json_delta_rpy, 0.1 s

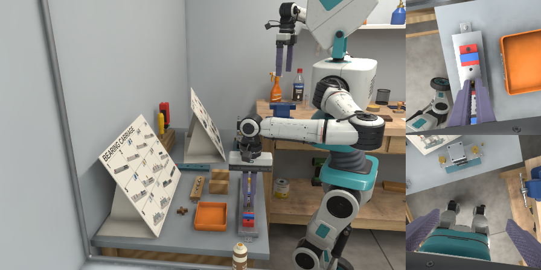R 302 -37 387, 0 0 -100, 0 -100 0, 128. L 192 572 62, 0 0 -100, 91 41 0, 8. Base. Camera -161 1408 623, 50 -80 -34, -85 -52 -2

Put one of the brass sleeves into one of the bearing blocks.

{"left": {"grip": 0.17}}
